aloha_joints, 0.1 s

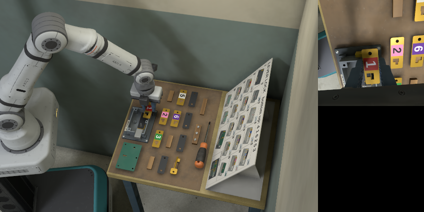R joints -9 31 112 0 36 -63, 543 81 57, 0 0 -100, 95 -31 0, 27. Torso joints 516. Base. Camera 645 -918 1544, -4 56 -83, 100 -6 -8
[-0.165, 0.548, 1.962, 0.002, 0.633, -1.094, 0.25, 0.516, 0.000, 0.000, 0.000]

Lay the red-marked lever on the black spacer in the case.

[-0.133, 0.512, 2.036, -0.004, 0.598, -1.122, 0.22, 0.516, 0.000, 0.000, 0.000]
